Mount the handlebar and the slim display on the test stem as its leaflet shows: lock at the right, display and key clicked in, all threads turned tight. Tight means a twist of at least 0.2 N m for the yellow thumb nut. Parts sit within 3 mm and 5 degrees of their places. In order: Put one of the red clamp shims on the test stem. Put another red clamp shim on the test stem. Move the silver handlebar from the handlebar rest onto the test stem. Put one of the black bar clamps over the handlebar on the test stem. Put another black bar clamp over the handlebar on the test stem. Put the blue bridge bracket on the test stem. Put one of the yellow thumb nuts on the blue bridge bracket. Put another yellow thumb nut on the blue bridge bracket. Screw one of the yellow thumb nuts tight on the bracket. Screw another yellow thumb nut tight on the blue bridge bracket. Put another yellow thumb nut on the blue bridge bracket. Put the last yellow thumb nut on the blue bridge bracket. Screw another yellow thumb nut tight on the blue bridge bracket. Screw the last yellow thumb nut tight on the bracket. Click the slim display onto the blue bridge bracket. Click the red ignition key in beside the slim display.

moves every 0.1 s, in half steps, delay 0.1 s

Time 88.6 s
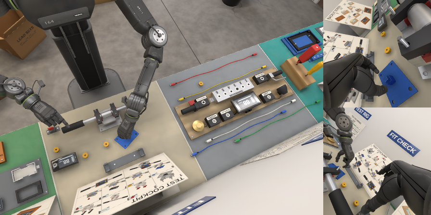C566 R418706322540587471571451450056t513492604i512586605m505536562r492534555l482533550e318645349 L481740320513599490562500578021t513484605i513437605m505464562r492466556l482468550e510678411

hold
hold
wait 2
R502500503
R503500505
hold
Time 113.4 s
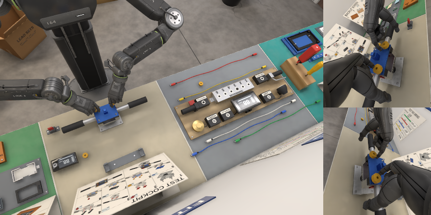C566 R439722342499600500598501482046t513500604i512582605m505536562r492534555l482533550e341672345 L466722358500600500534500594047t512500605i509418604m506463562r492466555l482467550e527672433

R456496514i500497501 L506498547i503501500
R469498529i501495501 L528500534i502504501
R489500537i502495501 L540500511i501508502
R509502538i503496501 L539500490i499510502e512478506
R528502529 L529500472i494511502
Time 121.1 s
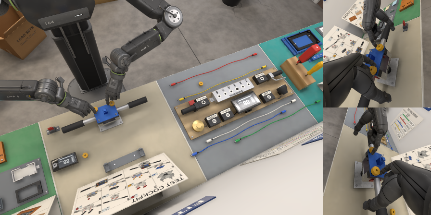C566 R433723342500600500598500482048t513500604i511585604m505536562r492534555l482533550e337672346 L464723362500600500535500594049t512500605i515413604m506463562r492466555l482467550e527672435

R496500539i503492502 L538500503i499509502
R516500537i504495501 L536500482i496510501
R536500521i501499500 L524502464i493508501
R546502502i500501500 L508502455
R539502483i499504500 L483502461i495495499
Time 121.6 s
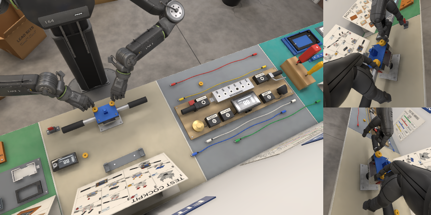C566 R435723348499600500598501482042t513500604i514572606m505536562r492534555l482533550e337673347 L470723361499600500536500593040t512500605i516432606m506463562r492466555l482467550e529670438

R527500469i498508499 L466502472i495489499e483510461
R512498472i497508499 L467500484i497483499
Ri497505499 Li498479499
Ri500501500 Li500482498
Ri501498500 L489496505i501493499
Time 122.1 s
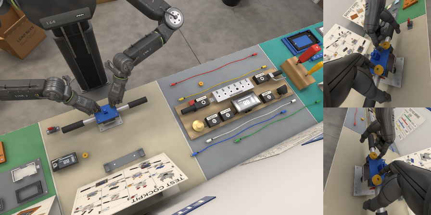C566 R440723344499600500598501482046t513500604i512581605m505536562r492534555l482533550e342674345 L466723356499600500535500594046t512500605i510419605m506463562r492466555l482467550e527671432

Li502502500
Ri501497500 Li502506501
Ri500497500 Li502506501
L500500500
R498500501
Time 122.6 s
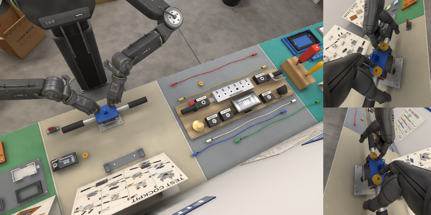C566 R440723344499600500598501482045t513500604i513579605m505536562r492534555l482533550e342674345 L466723357499600500535500594046t512500605i512420605m506463562r492466555l482467550e527671432

L500500503
Ri500499501
hold
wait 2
R489498491 L490498514
R477498484 L485498527i500502500
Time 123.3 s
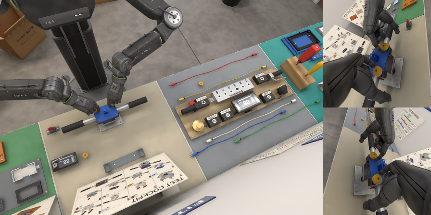C566 R440723344499600500598501482045t513500604i513579606m505536562r492534555l482533550e342674345 L466723357500600500535500594046t512500605i513421605m506463562r492466555l482467550e527671432

R464498486i500499500 L491498540
R457498501 L502498545i501506501
R460498520i500496500e466486507 L519498541i500510502
R471498535i501493501 L534498528i499513503
R495498542i502493501 L541500506i498514503
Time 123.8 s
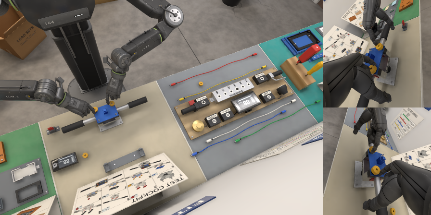C566 R433723342500600500598500482047t513500604i511582605m505536562r492534555l482533550e336671346 L465723363499600500536500593049t512500605i516413604m506463562r492466555l482467550e528671437

R519500538i503497500 L539500483i495514502
R540500519i501501500 L525504463i494509500
R544500501 L498500455i497498499
R537498484i499507500 L476498466i499494499
R523500470i498510499 L463498482i500489499
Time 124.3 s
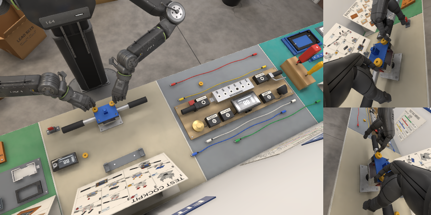C566 R436723348499600500598501482041t513500604i515571606m505536562r492534555l482533550e339673346 L471723360499600500535500594040t512500605i513432606m506463562r492466555l482467550e529670437

R503498462i497509499 L460500501i501489499
R482498467i497505499 L460498520i503488499
R461498483i499500500 L471496539i504493499
R452496502i500497500 L490496548i504500500
R460498520 L505498538i502504501
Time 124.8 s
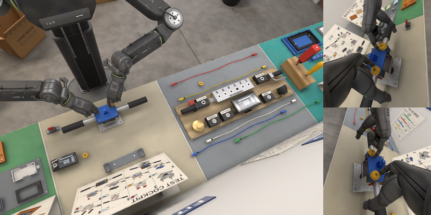C566 R437723341499600500598501482047t513500604i512582605m505536562r492534555l482533550e339672345 L465723359500600500535500594049t512500605i512414604m506463562r492466555l482467550e527672434

R475500534i502494501 Li501508502
R497500538i503495501 Li500508502
R518500536i504497501 Li499510502
R535500522 Li499508501
R543500506 L501500502i498505501
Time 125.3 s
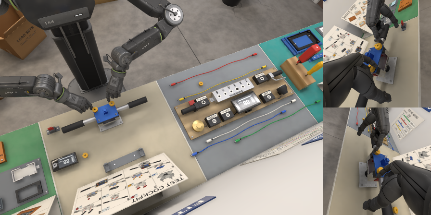C566 R432723347500600500598500482043t513500604i513574606m505536562r492534555l482533550e335672347 L465723364500600500535500594046t512500605i516420605m506463562r492466555l482467550e528672437

R540500487i501506500 Li497500500
R528500471i500511499 Li498498500
R507500461i499512499
R485500461i498511498 Li499498499
R465500478i497504499 Li498498499
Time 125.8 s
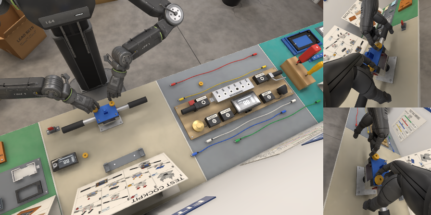C566 R439723345499600500599501483045t513500604i517580606m505536562r492534555l482533550e342674345 L465723364499600500535500594044t512500605i514423606m506463563r492466555l482467550e528672437

R458498495i497500500 Li498497499
R467498506i497497501 Li497495499
Ri498491502
Ri500487503 Li497494499
R495500503i502485503
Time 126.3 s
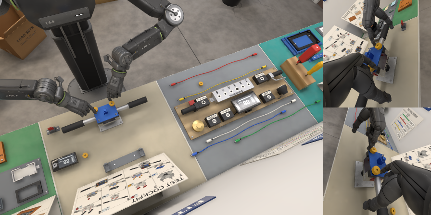C566 R433723342500600500598500482051t513500604i510591602m505536562r492534555l482533550e336672346 L465723364499600500536500593044t512500605i514424606m506463562r492466555l482467550e528672438

Ri503489502 Li497494499
R500498500t500503500 Lt500499500i498499499
R504494495t500508500i502494500 L502492503t500493500i499506500
R509486489t500512500i501491500 L505486507t500489500i500509500
R511480492t500511500i500490500 L502480503t500490500i500511500
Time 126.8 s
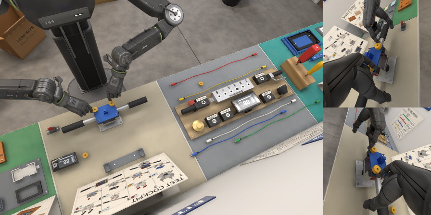C566 R433723342499600500598501482040t513503604i512574606m505536562r492534555l482533550e336671346 L465723364500600500536500593042t512499605i513425606m506463563r492466555l482467550e528672437

R512478496502500499500t500503500i500496500 L499480498500498500500t500491500i500504500
R516484501512502496500t501512499i501487498m500500498r500500498l500500498e513490491 L498486494497484507500t500499500i500504500e499498496
R518492502527506493500t500501500i500498500m500501500r500499500l500499500 L499492491495470513500t500499500
R520500501538508491500t500499500l500500501 L500498490493460517500t500498500
R520500501541508489500t499498500m500500501r500500501l500500501 L500500490492458520500t501493499i501508499m500500499
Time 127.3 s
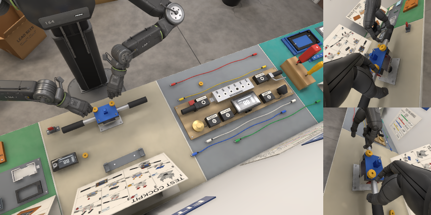C566 R436720341501600507598500481019t513517604i513560605m505536561r492534554l482533549e338670344 L465720363496600499528502596027t512489605i512435606m506463563r492466555l482467550e528671438

R520500501541508489500 L499500491492458520500t500499500i500500499m499500500
R521500502541508489500t500501500i500501500 L499500491491456518500t500499500i500499500
R523502501541508489500 L500500493491456518500
R523502501541510489500 L500500493491456518500
R521502502541510489500 L499500491491456518500
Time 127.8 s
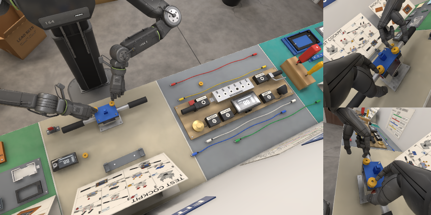C566 R441720342509592537597500475023t512514604i513564605m505537562r492534555l482533550e341672344 L465720360484598489495510599023t513486605i513436605m505463562r492466555l482467550e526678441

R518502502536508489500 L499500491491456518500
R514502502526506492500 L499502491492456520500
L497500492492456520500e477532502
L500500493491456518500
L497500492491456518500
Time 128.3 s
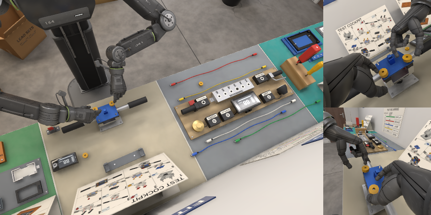C566 R445720342518580557595500470024t512514604i513564605m505537562r492534555l482533550e345676346 L465720358475594477461512591023t513485605i513436606m505463562r492466555l482467550e521685443

L499502491491456518500
L497502492491456518500
L497502492493456517500
L493498490491458518500e429566513
L493498490491458518500e364604546
